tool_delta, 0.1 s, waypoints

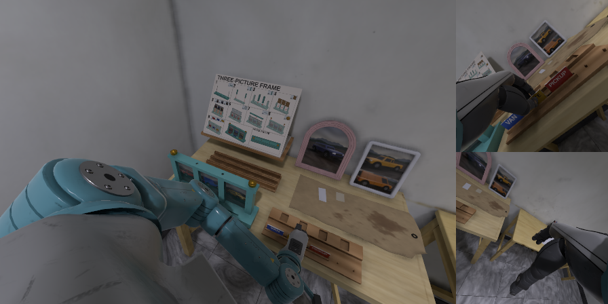R 483 322 -121, 0 100 0, 77 0 64, 96, tips 15 -12 123, 21 106 124, 4 106 125. L 229 635 283, 21 89 39, -44 45 -78, 7, tips 20 -54 118, 21 -76 126, 4 -76 125. Base. Head 51 39. Camera 666, 0 63 77, 100 0 0

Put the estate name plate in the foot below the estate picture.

R500500500500500500500t500500500m500500500 L500500500500501499499t500500500i500500500m500500500 B500500500
